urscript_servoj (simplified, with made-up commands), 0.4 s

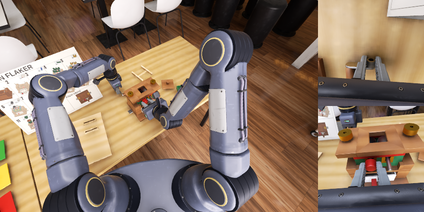R joints -19 52 2 131 3 -55 -24, 467 12 104, 75 43 -50, 50 -87 1, 22. L joints 15 71 34 57 -58 69 -35, 632 187 17, 0 0 -100, 88 48 0, 18. Torso joints 493. Base. Camera 44 -7 732, 53 -6 -84, -11 -99 0
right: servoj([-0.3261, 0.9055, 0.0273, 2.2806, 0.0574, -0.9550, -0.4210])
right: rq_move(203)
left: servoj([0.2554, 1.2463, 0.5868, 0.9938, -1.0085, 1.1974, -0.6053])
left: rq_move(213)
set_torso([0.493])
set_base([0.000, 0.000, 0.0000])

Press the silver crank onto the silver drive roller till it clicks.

right: servoj([-0.3228, 0.8992, 0.0262, 2.2873, 0.0537, -0.9539, -0.4203])
right: rq_move(180)
left: servoj([0.2145, 1.1030, 0.6269, 0.9880, -0.9375, 1.3428, -0.6297])
left: rq_move(254)
set_base([0.000, 0.000, -0.0002])
